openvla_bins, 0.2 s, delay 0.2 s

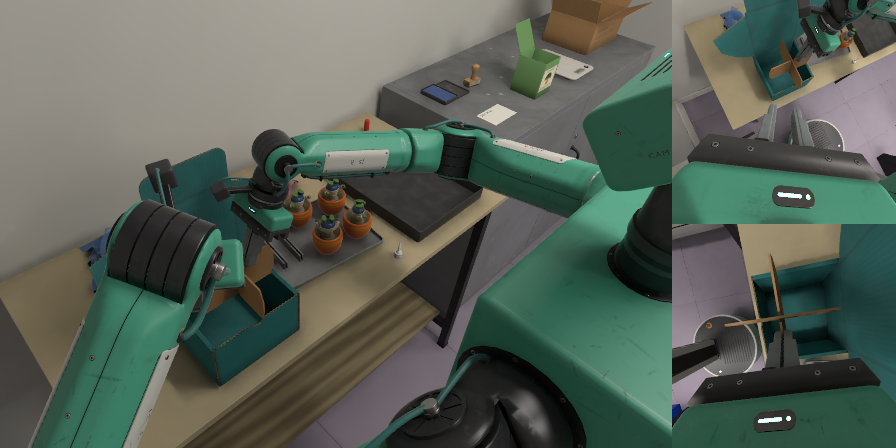R -160 62 922, -30 84 44, -69 -52 51, 2. L -165 67 617, -11 21 97, 99 -7 13, 22. Base. Camera 906, 4 -74 -68

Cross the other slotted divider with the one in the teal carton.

118 129 143 127 127 128 0 128 128 128 128 128 128 51 128 128 128
